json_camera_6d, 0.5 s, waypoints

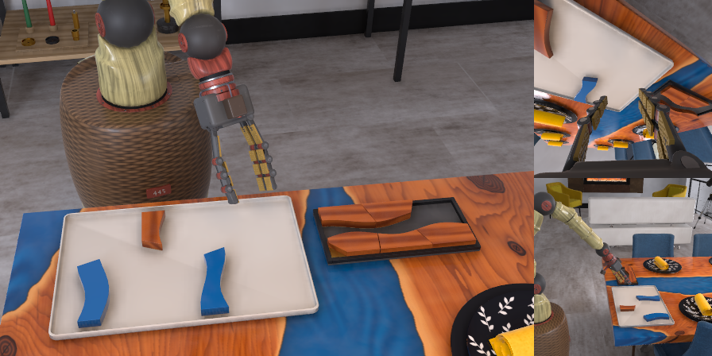R -33 16 1260, 29 95 13, 79 -31 52, 64. Base. Camera 1678, 1 -79 -62
{"arm": {"position": [-0.033, 0.016, 1.260], "rotation": [-0.536, 0.048, 0.843, 0.794, -0.311, 0.522], "gripper": 0.064}, "base": [0.000, 0.000, 0.000]}

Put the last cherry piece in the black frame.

{"arm": {"position": [-0.173, 0.026, 1.249], "rotation": [-0.191, -0.374, 0.907, 0.979, -0.138, 0.150], "gripper": 0.064}, "base": [0.000, 0.000, 0.000]}
